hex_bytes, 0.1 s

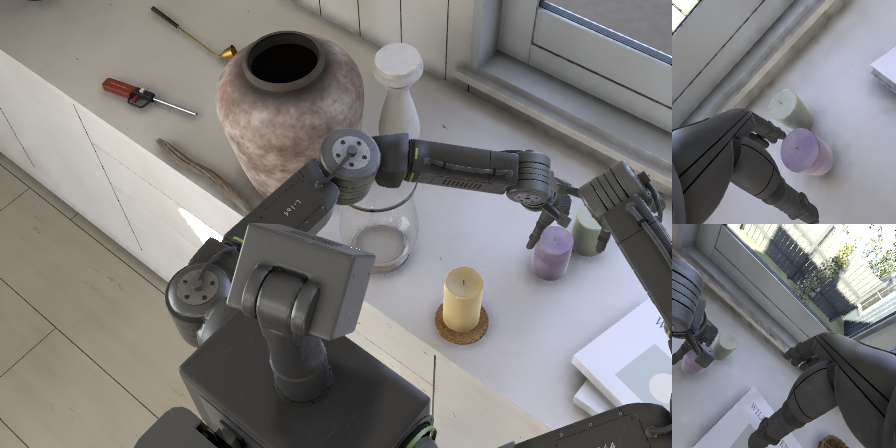R 336 1028 723, 0 100 0, 65 0 76, 81, tips 13 -10 103, 18 89 104, 3 90 105, -11 90 102, -24 88 86. L 281 1252 872, -12 98 -16, -71 -20 -68, 80, tips 13 8 104, 17 -83 106, 4 -87 105, -10 -87 102, -23 -86 87. Camera 2200, -6 81 59, 100 8 0

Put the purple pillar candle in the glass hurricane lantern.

80080080080080080000080080080080080080080080080080080080080080080080E7C081F80280B7DD000800800800800800800800800800800800800800800800
